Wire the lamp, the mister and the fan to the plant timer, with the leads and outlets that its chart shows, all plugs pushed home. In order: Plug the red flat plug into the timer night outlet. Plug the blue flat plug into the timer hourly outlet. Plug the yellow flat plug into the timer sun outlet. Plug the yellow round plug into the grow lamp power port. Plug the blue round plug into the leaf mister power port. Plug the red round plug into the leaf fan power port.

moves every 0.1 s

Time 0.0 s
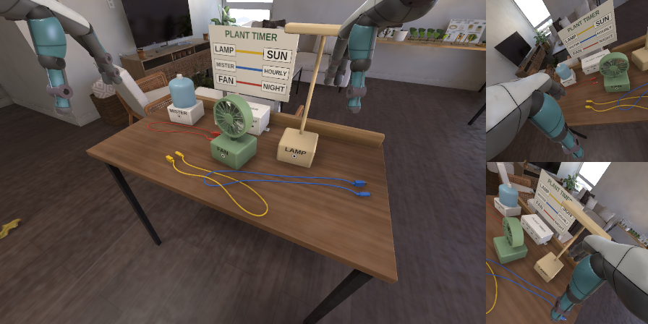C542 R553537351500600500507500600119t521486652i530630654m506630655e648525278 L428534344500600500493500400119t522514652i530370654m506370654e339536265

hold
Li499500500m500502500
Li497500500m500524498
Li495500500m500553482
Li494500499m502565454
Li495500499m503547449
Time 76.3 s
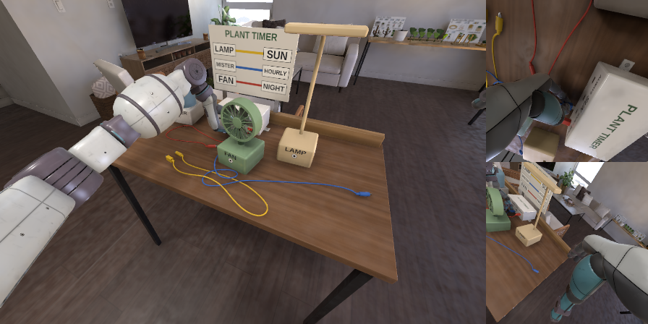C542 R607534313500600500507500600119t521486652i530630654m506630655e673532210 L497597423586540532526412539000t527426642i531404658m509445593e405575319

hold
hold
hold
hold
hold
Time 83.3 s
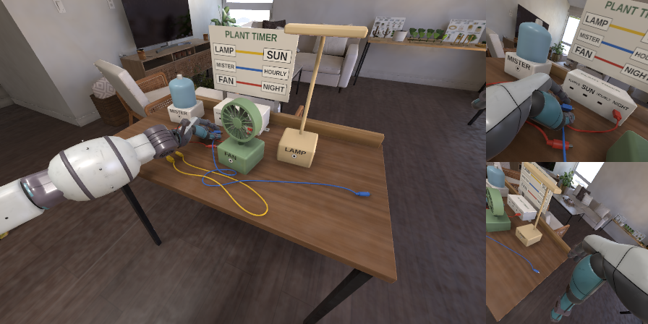C541 R607534313500600500507500600119t521486652i530630654m506630655e673532210 L474609417575558532529514405004t527448652i531401658m509446593e364581289

hold
Lt492498499
hold
L499507502
L500502501t492498499
L500498501499499502500
L498496503496496506500t493497499
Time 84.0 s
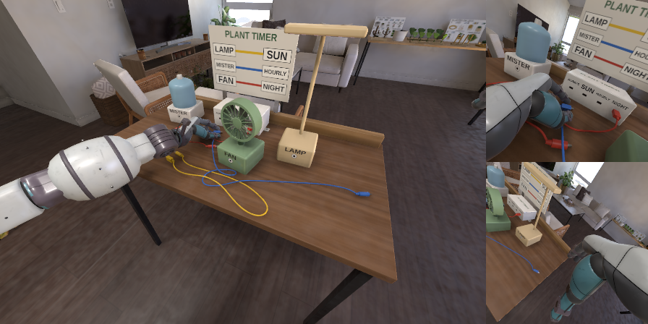C542 R607534313500600500507500600119t521486652i530630654m506630655e673532210 L474608416575559532530514405000t524444651i531402658m509446593e364581289

L495497505493494510500
L492498507494496508500t496498499
L491499507t497498499
L494501506t498498499
L497502506500500501500t497498499e501496503
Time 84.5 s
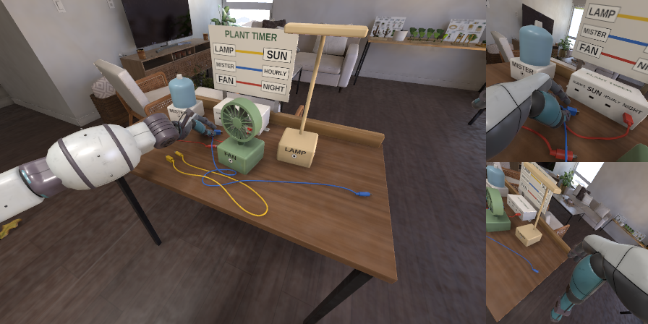C542 R607534313500600500507500600119t521486652i530630654m506630655e673532210 L471608419567567531533510406000t520440650i531402658m509446593e365576292

L500502505t497498499
L500502504t497498499
Lt498498499
Lt498498499
L500502501t498497499
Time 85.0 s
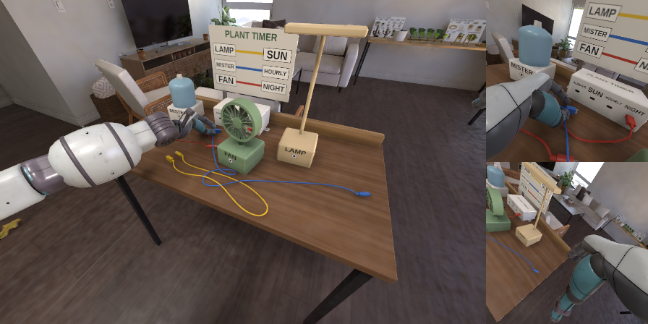C542 R607534313500600500507500600119t521486652i530630654m506630655e673532210 L471608421566568531533510406000t519437648i531402658m509446593e366575293

hold
Lt498498499
Lt498498499
Lt498497499
hold
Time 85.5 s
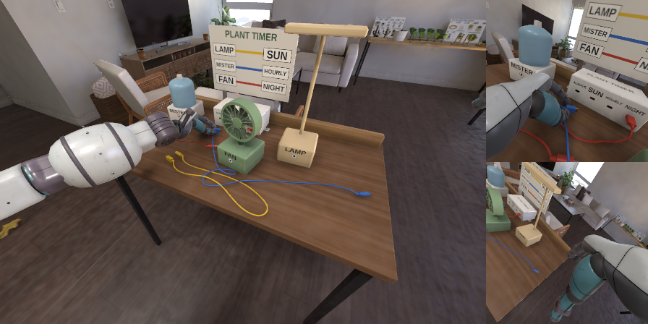C542 R607534313500600500507500600119t521486652i530630654m506630655e673532210 L471608421566568531533510406000t519435648i531402658m509446593e366575293

Lt498497499
L500501500
hold
Lt498497498
hold
Lt498497499
Lt498497499
hold
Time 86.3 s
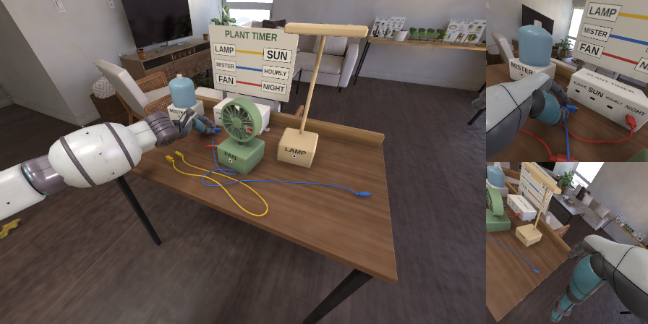C542 R607534313500600500507500600119t521486652i530630654m506630655e673532210 L471608421566568531533510406000t519434648i531402658m509445593e366575293

Lt498497498
Lt498496498
hold
hold
Lt499520505
Lt501517504
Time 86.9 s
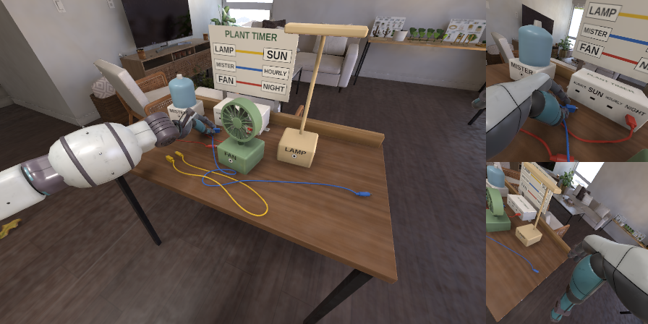C542 R607534313500600500507500600119t521486652i530630654m506630655e673532210 L471608421566568531534510406000t519435648i531402658m509445593e366575293

Lt502516503
Lt500515502
Lt500510502
L501501500t500501501
Lt501490500
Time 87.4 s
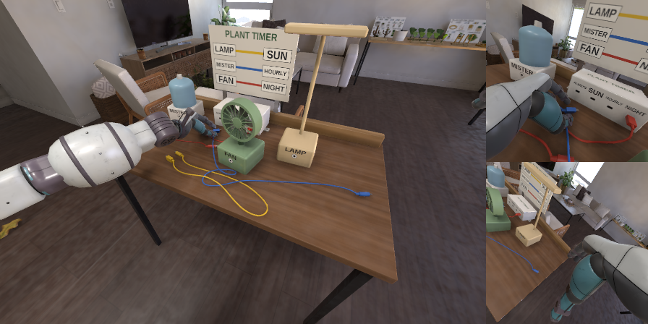C542 R607534313500600500507500600119t521486652i530630654m506630655e673532210 L470608421566568531534510406007t523451651i531402658m509446593e366575293

Lt501489499
hold
Lt500495499
Li500499499
hold
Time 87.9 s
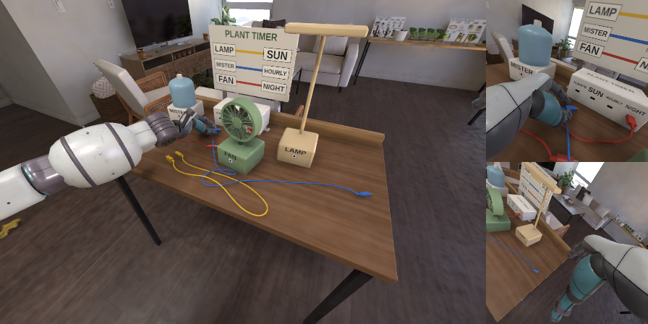C542 R607534313500600500507500600119t521486652i530630654m506630655e673532210 L471608421566568531533510406000t524440650i531402657m509446593e366575293

hold
hold
Li499500498
Li499516498
Li501508501
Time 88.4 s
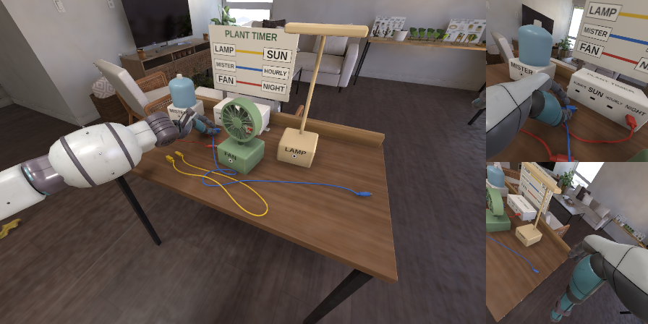C542 R607534313500600500507500600119t521486652i530630654m506630655e673532210 L471608421566568531533510406000t524439650i530405655m509446593e366575293

Li501508501
Lt500498500i501508501
Lt500496499
Lt501494499i500508501
Lt501493498i499508500
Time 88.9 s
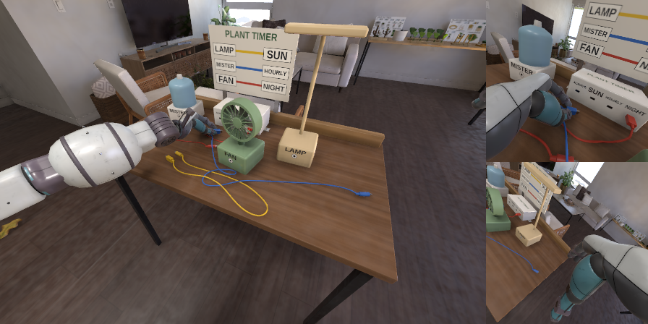C542 R607534313500600500507500600119t521486652i530630654m506630655e673532210 L471608421566568531533510406000t523440651i532413658m509446593e366575293

Li498510499
Li497513498
Li498512498
hold
hold
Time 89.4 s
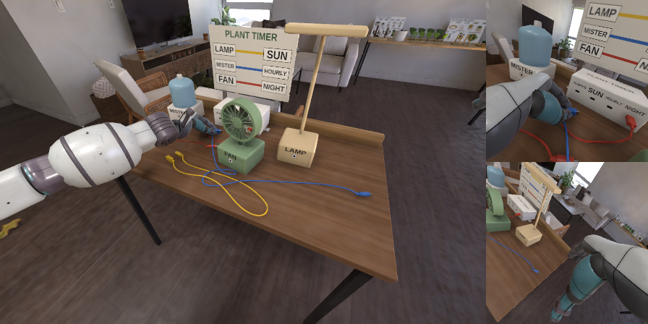C542 R607534313500600500507500600119t521486652i530630654m506630655e673532210 L471608421566568531534510406000t523440651i530415659m509446593e366575293

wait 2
L500498500
L501494500
L502490499497498497500
L504489497493495495500
L505491496489493493500
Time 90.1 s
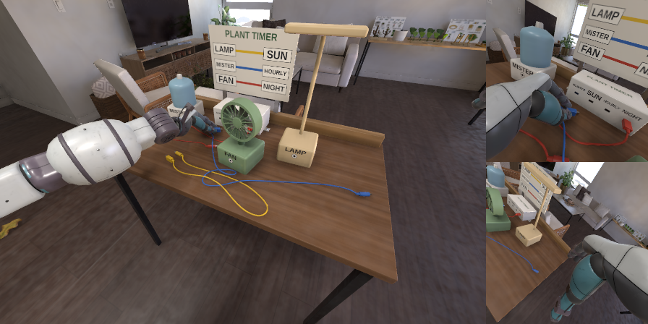C542 R607534313500600499507500600119t521486652i530630654m506630655e673532210 L471605420568567530537504407000t522441651i530415658m509446593e366574293

L506493497487492492500
L506495497486492491500e505494507
L506496496486492490500
L506496496486491490500
L506497496485491491500
